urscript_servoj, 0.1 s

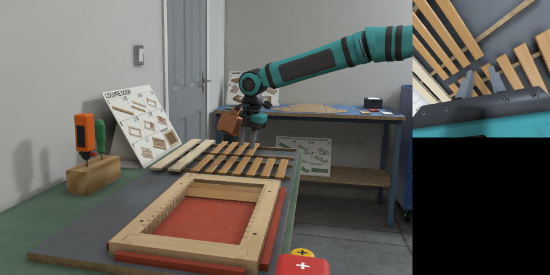R joints 29 4 104 -7 63 -85, 627 -348 84, 9 -18 -98, -84 51 -17, 33. Camera 662 1038 387, 8 -98 -20, -100 -8 0
servoj([0.5134, 0.0734, 1.8068, -0.1273, 1.0965, -1.4803])
rq_move(179)

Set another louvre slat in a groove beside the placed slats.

servoj([0.6436, 0.1505, 1.7071, -0.0343, 1.2009, -1.8503])
